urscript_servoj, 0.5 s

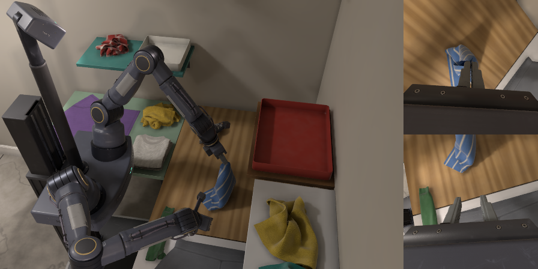R joints 51 65 68 94 -54 53 -50, 529 -152 939, 14 59 -80, 97 -24 0, 36. L joints -20 42 -9 96 -45 29 81, 577 123 971, 42 4 -91, 52 -83 21, 2. Torso joints 567. Base. Camera 681 -927 2154, -13 70 -70, 99 16 -2
servoj([0.8861, 1.1337, 1.1898, 1.6456, -0.9382, 0.9244, -0.8645]) # right
rq_move(172) # right
servoj([-0.3420, 0.7254, -0.1508, 1.6814, -0.7794, 0.5135, 1.4161]) # left
rq_move(250) # left
set_torso([0.567])
set_base([0.000, 0.000, 0.0000])

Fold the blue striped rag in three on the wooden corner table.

servoj([0.7775, 1.0645, 1.0961, 1.6324, -0.9919, 0.9193, -0.6942]) # right
rq_move(179) # right
servoj([-0.2652, 0.8611, -0.1413, 1.5601, -0.7823, 0.4461, 1.3554]) # left
rq_move(246) # left
set_base([0.000, 0.000, -0.0001])
